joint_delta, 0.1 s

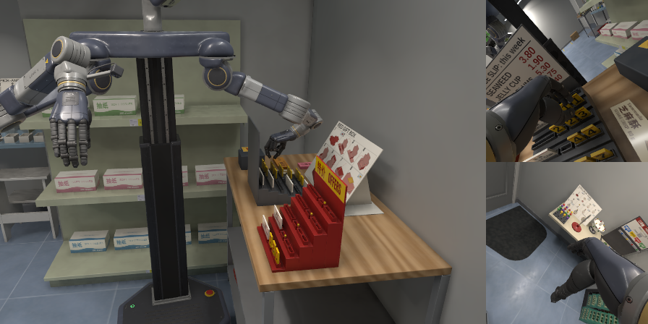R joints 43 81 -59 101 57 -97 44, 531 -191 415, 0 0 -100, 100 0 0, 96, tips 15 -12 123, 21 106 124, 4 106 125, -13 107 122, -28 104 102. L joints 76 66 99 55 -117 -103 128, -92 488 134, -4 -29 -96, 14 94 -30, 12, tips 15 -34 124, 23 -61 125, 7 -60 125, -10 -41 66, -22 -39 59. Torso joints 701. Base. Camera 1415 -47 700, -91 24 -35, 25 97 1

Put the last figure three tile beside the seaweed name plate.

R499501500498500500499500 L521494502476508503521501t500500500i500500500m500500500r500500500l500500500 B500500500
